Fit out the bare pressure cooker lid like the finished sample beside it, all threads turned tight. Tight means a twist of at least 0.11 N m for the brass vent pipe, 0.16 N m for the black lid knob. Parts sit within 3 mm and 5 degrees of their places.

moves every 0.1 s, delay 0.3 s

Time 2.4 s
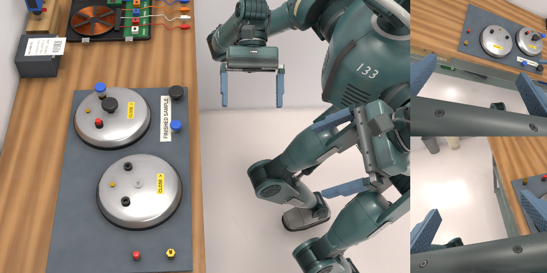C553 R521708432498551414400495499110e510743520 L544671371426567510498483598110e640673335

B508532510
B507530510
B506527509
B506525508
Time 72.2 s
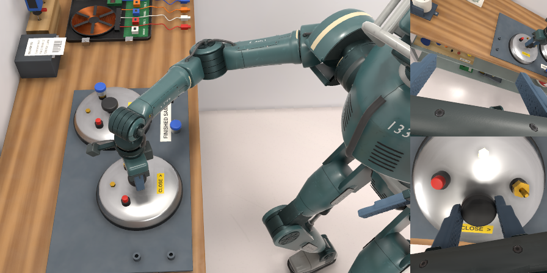C553 R452761423499600500466499594044e499717481 L556671332426567504490483598110e655673303

R500499500500556500500
R500499500500556500500
R500498500500556500500
R500498500500556500500
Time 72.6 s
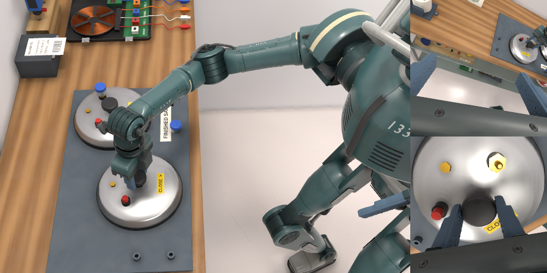C553 R452761423500600500553500585044e500720479 L556671332426567504490483598110e655673303

R500498500501552500500
R499498500500533500500
R499498500500513500500
hold
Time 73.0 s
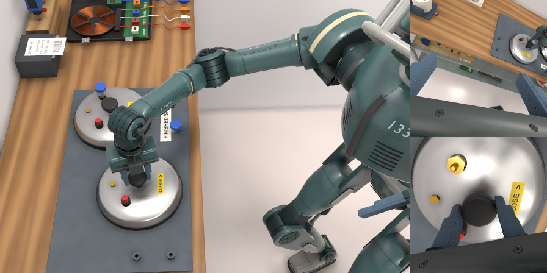C553 R452761423500600500598500520044e500722479 L556671332426567504490483598110e655673303

hold
R500498500500500500510
R500498500500500500509
hold
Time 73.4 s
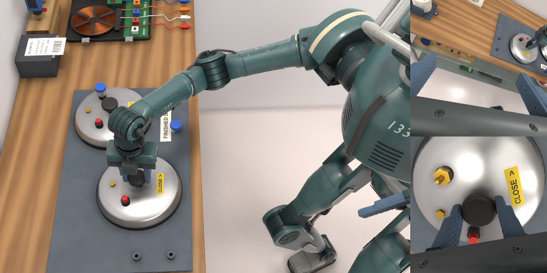C553 R452761423500600500600500490044e501723478 L556671332426567504490483598110e655673303

hold
R500501500500496499500
R501501500500477500500
R501501500500457500500
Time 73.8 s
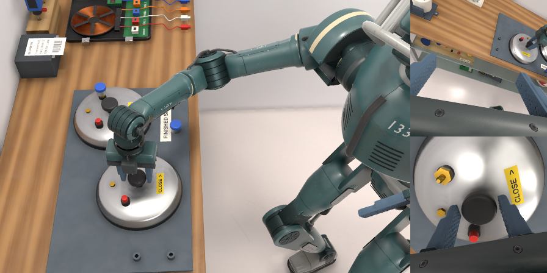C553 R452760423499600500599501490053e501723478 L556671332426567504490483598110e655673303

R500501500500447500500
R500500500500445500500
R500500500499444500500
R500500500499444500500
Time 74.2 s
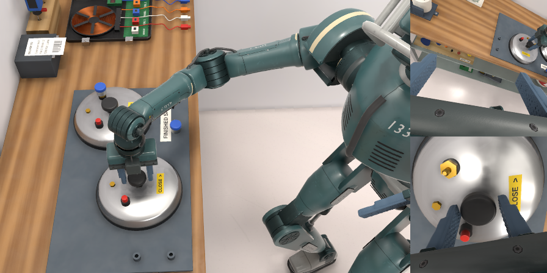C553 R452760423500600500598500521053e500722479 L556671332426567504490483598110e655673303

R500500500500444500500
R500500500500444500500
R500500500499445500500e499498501
R500500500499444500500
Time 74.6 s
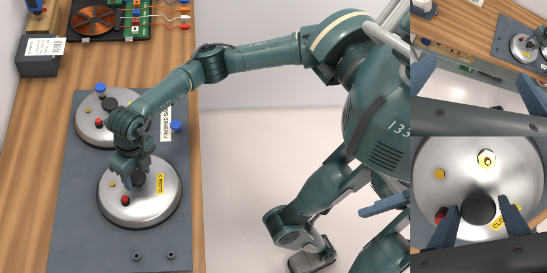C553 R452761423500600500561500579053e499719480 L556671332426567504490483598110e655673303

R501500500500444500500
R500499500500444501500
R500500500499444500500
R500500500499444500500
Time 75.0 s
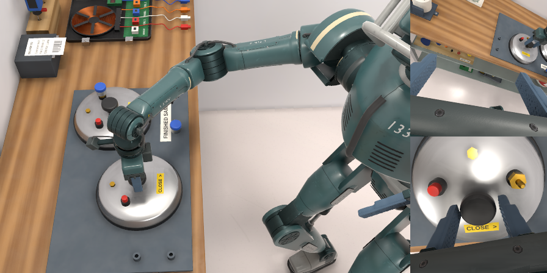C553 R452761423500600500476500597053e499717480 L556671332426567504490483598110e655673303

R500500500499445500500
R500500500500445500500
R500500500500444500500
R500500500499444500500
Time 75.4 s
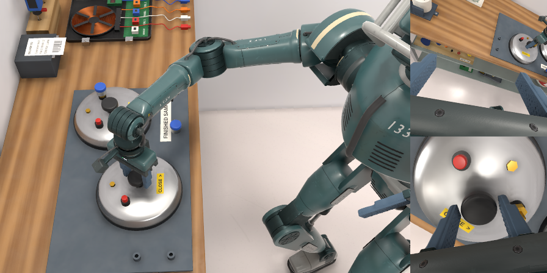C553 R452760423500600500413500549053e498715481 L556671332426567504490483598110e655673303

R501500500499444500500
R500500500500444500500
R500500499500444500500
R500500499499444500500
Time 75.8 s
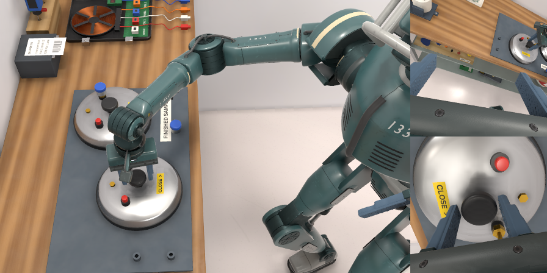C553 R452760423500600500404500472053e498713482 L556671332426567504490483598110e655673303

R500500500499444500500
R500500501500444500500
R500500500500445500500
R500500500500448500500
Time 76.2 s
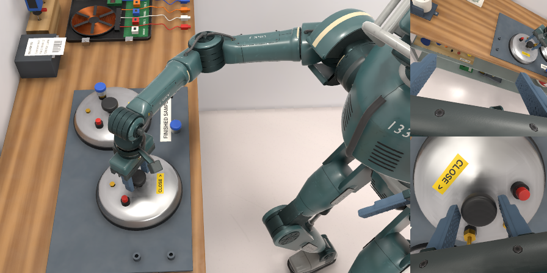C553 R452760423500600500454500411053e498711482 L556671332426567504490483598110e655673303

R500500500500467500500
R500500500500487500500
hold
R500500500500500500480
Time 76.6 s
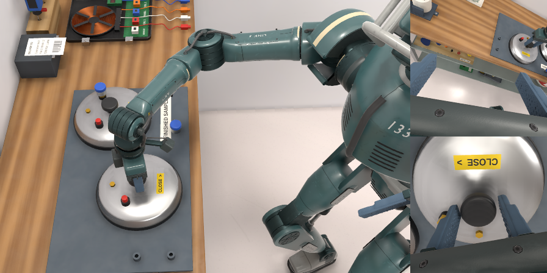C553 R452760423500600500522500402053e497710482 L556671332426567504490483598110e655673303

hold
hold
hold
R500500500500504500500
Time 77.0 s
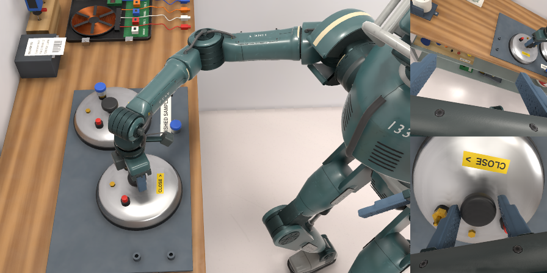C553 R452760423500600500542500409048e497709482 L556671332426567504490483598110e655673303

R500500500500522500500
R500500500500543500500
R500500500500554500500
R500500500500555500500e501507499
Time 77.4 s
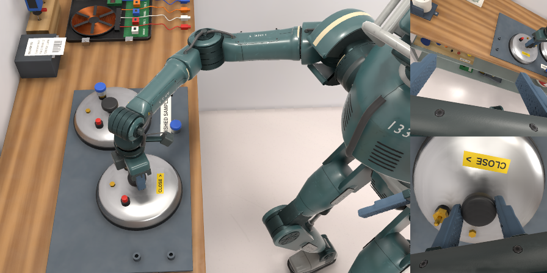C553 R452760423500600500541500409044e497709483 L556671332426567504490483598110e655673303

R500500500501555500500
R500500500501556500500
R500500501501556500500
R500500501501556500500
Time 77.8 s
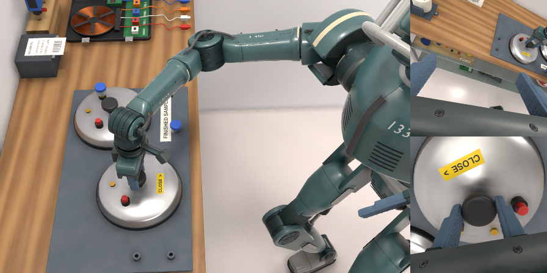C553 R452760423500600500472500404044e498711482 L556671332426567504490483598110e655673303

R500500501501556499500
R500500501501556499500
R501499501501556499500
R501499501501556499500
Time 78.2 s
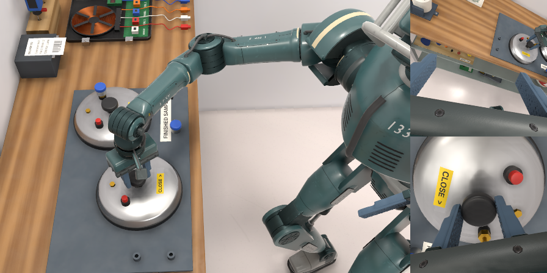C553 R452760422499600500411499453044e498713482 L556671332426567504490483598110e655673303

R501499501501556499500
R501499501501555499500
R501499501500555499500
R501499501500555499500
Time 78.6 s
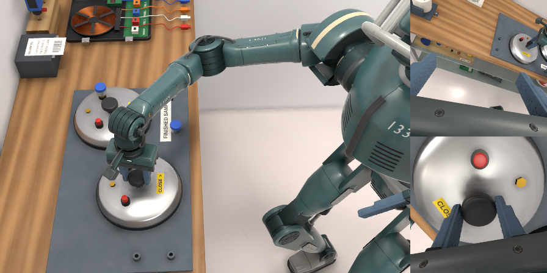C553 R452761422499600500405499532044e498714482 L556671332426567504490483598110e655673303

R501499501500556499500
R501499501500556499500
R501499500500556499500e502508496
R501499500500556499500
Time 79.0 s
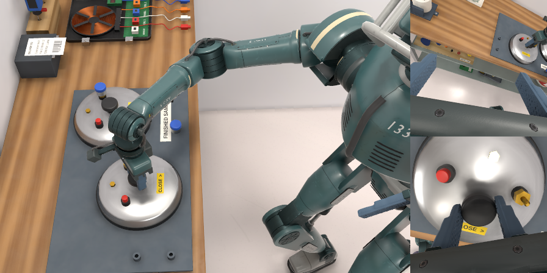C553 R452761423499600500457499590044e499716481 L556671332426567504490483598110e655673303

R501499500500556499500
R501499500500556499500
R501499500500556499500
R501498500500555500500
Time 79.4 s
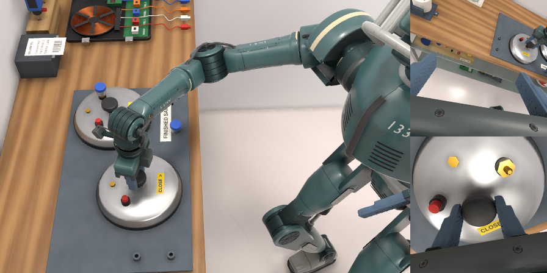C553 R452761423499600500535500594044e499719480 L556671332426567504490483598110e655673303

R500498500500556500500
R500498500500552499500
R500498500500533500500
R500498500500513500500
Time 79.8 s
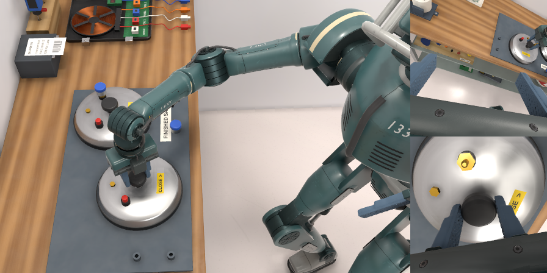C553 R452761423500600500588500548044e500721479 L556671332426567504490483598110e655673303

hold
hold
R500498500500500500510
R500498500500500500509
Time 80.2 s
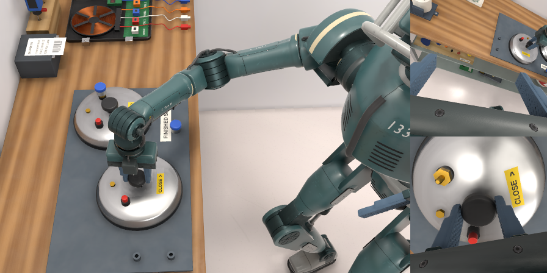C553 R452761423500600500600500491044e501723478 L556671332426567504490483598110e655673303

hold
hold
R500501500500496499500
R500501500500477500500
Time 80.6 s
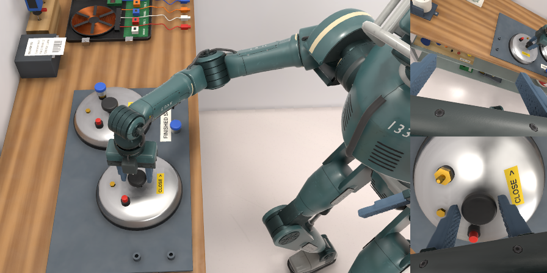C553 R452760423499600500600501490053e501723478 L556671332426567504490483598110e655673303

R500501500500456500500
R500500500500444500500
R500500499500442500500
R501500499499442500500
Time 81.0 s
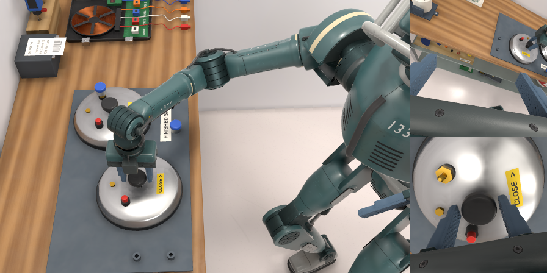C553 R452760423500600500600500503053e500722478 L556671332426567504490483598110e655673303

R500500500499442500500
R500500501500443500500
R500500500500442500500e499497500
R500500500499442500500
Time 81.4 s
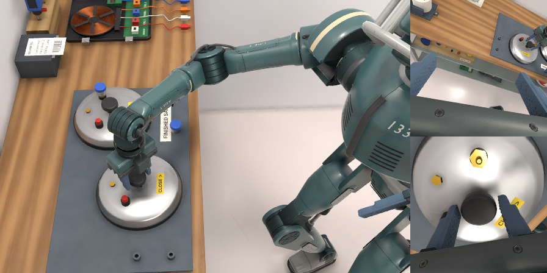C553 R452761423500600500573500568053e499719480 L556671332426567504490483598110e655673303

R501500500499442500500
R500500500499442500500
R500500499500442500500
R500500500500442500500
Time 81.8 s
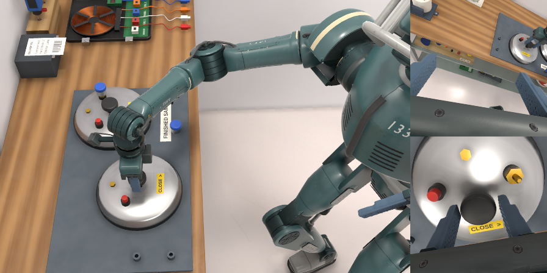C553 R452761423500600500489500599053e499717480 L556671332426567504490483598110e655673303

R500500500499442500500
R500500501499442500500
R500500500499442500500
R500500500499442500500
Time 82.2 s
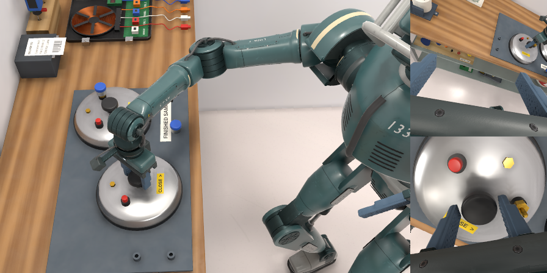C553 R452760423500600500418500558053e498715481 L556671332426567504490483598110e655673303

R500500500500442500500
R500500500500442500500
R500500499499446500500
R500500500499466500500
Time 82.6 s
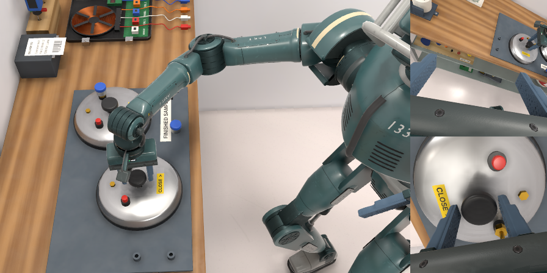C553 R452760423500600500402500478053e498713482 L556671332426567504490483598110e655673303

R500500500500487500500
hold
R500500500500500500480
hold
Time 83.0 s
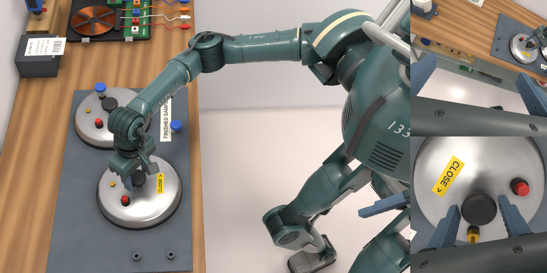C553 R452760423500600500440500420053e498711482 L556671332426567504490483598110e655673303

hold
hold
hold
R501501500
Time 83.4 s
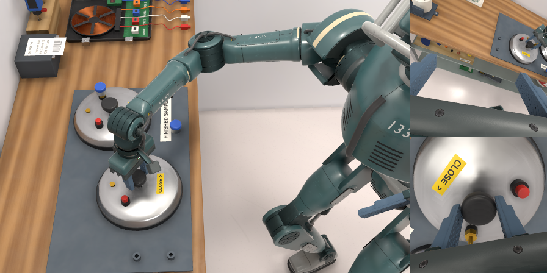C553 R452760423500600500442500418045e498711482 L556671332426567504490483598110e655673303

R501501500500504500500
R501502500500523500500
R501502500500545500500
R500501500501556500500
R500501500501558500500
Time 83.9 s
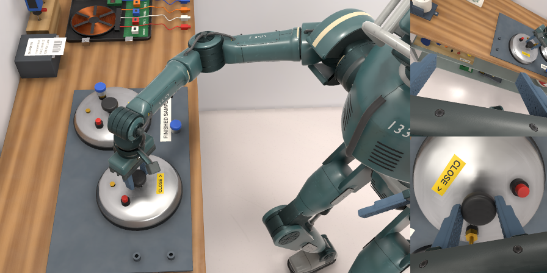C553 R452760423500600500441500420044e498711482 L556671332426567504490483598110e655673303

R501501501500558500500e501508499
R501501501500558499500
R501501501501558499500
R501501501501558499500
